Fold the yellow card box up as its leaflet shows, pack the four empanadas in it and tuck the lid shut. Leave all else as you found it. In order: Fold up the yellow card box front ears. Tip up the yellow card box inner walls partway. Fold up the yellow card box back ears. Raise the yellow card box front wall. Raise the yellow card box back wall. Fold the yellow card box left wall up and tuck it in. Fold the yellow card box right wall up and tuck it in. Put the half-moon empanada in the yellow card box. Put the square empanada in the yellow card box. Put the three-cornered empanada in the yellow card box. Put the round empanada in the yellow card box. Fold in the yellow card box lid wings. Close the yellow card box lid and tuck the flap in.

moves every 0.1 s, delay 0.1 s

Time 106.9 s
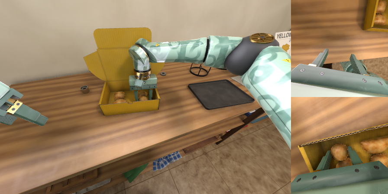C546 R497589329502599486401500486052e563526310 L426555283497598517600503498070e369515232

hold
R500500500
R500500500500500500510
hold
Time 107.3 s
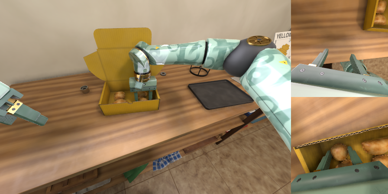C545 R497590329502599486401500486056e563526310 L426555283497598517600503498070e369515232

hold
hold
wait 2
R501481500 L498496509500506499497
R500461500 L497493518500511498494
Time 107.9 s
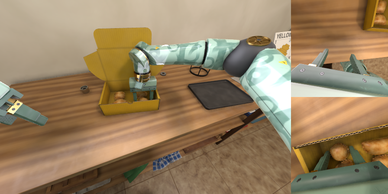C546 R497587329502599486401500486062e563524309 L425554284499598517600502495067e369515232

R500448499 L497493521500513498500
R501444499500499500497 L496493521500513498497
R503445500501496500500 L496492521501513498500
R506451500502491500494 L497492520501513498497
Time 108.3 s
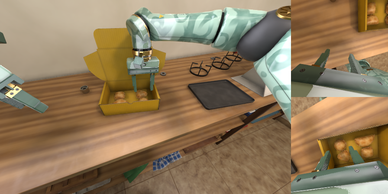C546 R498563329502599488401500483059e563510305 L423551294505598517597499475061e371514236

R509466500503485500500 L498494517500511498500
R512480501505481500500 L498495515500510498500
R510489502504485499500e503474485 L498495513501508499500
R505494501502494500500e498474485 L499496507501505500500
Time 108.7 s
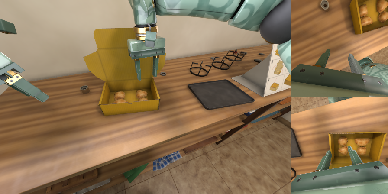C546 R502553330504600494408502461053e564500300 L422549301510598515592497460058e372513239

R501496500501499500500e499489493 L499498502
Re499497498
hold
R500500499
